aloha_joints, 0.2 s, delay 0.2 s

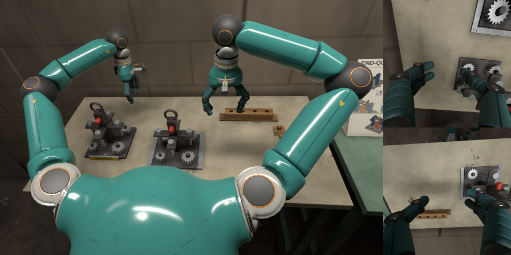R joints 141 76 -67 117 129 -106 -9, 360 -164 1104, 0 0 -100, 2 100 0, 70, tips 0 -44 145, 12 43 147, -12 43 147. L joints 126 62 -79 79 -75 99 -133, 583 201 996, 0 1 -100, -100 -4 0, 50, tips 0 34 145, 12 -33 147, -12 -33 147. Torso joints 379. Base. Camera -199 -137 1571, 71 10 -70, 7 -100 -7
[2.203, 1.089, -1.385, 1.371, -1.305, 1.723, -2.313, 0.40, 0.000, 0.034, 0.145, 0.012, -0.033, 0.147, -0.012, -0.033, 0.147, 2.456, 1.329, -1.171, 2.035, 2.252, -1.845, -0.165, 0.55, 0.000, -0.044, 0.145, 0.012, 0.043, 0.147, -0.012, 0.043, 0.147, 0.379, 0.000, 0.000, 0.000]

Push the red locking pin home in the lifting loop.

done
